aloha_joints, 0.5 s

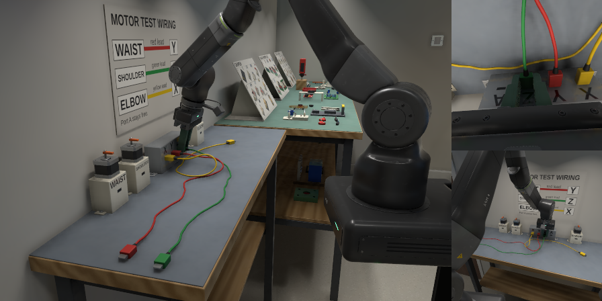R joints 26 49 81 7 37 -20, 571 -299 51, 25 -4 -97, 18 98 0, 19. Torso joints 488. Camera 332 744 362, 10 -95 -29, -99 -10 -1
[0.447, 0.848, 1.406, 0.117, 0.638, -0.353, 0.17, 0.488]

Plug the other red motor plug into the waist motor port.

[0.446, 0.846, 1.406, 0.110, 0.648, -0.346, 0.32, 0.488]
